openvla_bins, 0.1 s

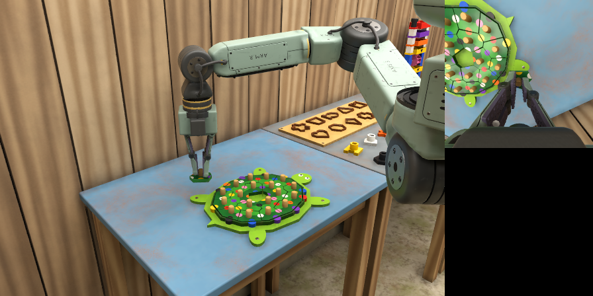R -52 45 900, 2 91 42, -100 4 -4, 11. Base. Camera 497, -3 -91 -41

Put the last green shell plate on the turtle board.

149 131 124 127 107 118 15 128 128 128
